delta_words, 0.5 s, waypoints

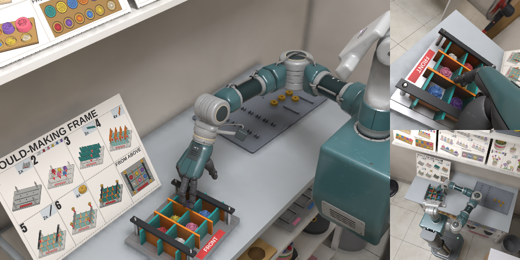R 13 937 956, 13 99 5, -61 12 -78, 96, tips 15 -12 123, 24 103 125, 6 106 125, -10 40 66, -21 39 60. Base. Camera 1034, 0 61 79, 100 1 0

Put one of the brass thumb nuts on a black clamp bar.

R right 3 up 22 away 5 close 9t500511501i500493500m500492500r500500500l500500500 B500500500
